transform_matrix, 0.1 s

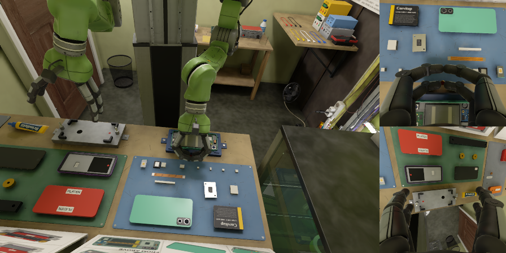R 355 -276 202, 6 -33 -94, -19 -93 31, 126, tips 18 -74 147, 18 74 147, -18 74 147, -18 -74 147. L 440 42 39, 47 -10 -88, -19 -98 0, 0, tips 18 8 130, 18 -6 129, -18 -10 131, -18 10 131. Base. Camera 797 -47 550, -69 15 -71, 14 99 7
right matrix: 0.981 -0.186 0.055 0.355 -0.158 -0.931 -0.330 -0.276 0.113 0.315 -0.942 0.202; gripper: 0.126; thumb: 0.018 -0.074 0.147; index: 0.018 0.074 0.147; middle: -0.018 0.074 0.147; ring: -0.018 -0.074 0.147
left matrix: 0.859 -0.195 0.473 0.440 -0.169 -0.981 -0.097 0.042 0.483 0.003 -0.876 0.039; gripper: 0.000; thumb: 0.018 0.008 0.130; index: 0.018 -0.006 0.129; middle: -0.018 -0.010 0.131; ring: -0.018 0.010 0.131
base: 0.000 0.000 0.000

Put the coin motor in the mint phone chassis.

right matrix: 0.981 -0.187 0.057 0.355 -0.158 -0.931 -0.330 -0.276 0.115 0.314 -0.942 0.202
left matrix: 0.860 -0.196 0.471 0.407 -0.170 -0.981 -0.098 0.020 0.481 0.004 -0.877 0.039; thumb: 0.018 0.007 0.129; index: 0.018 -0.004 0.128; middle: -0.018 -0.005 0.129; ring: -0.018 0.006 0.129
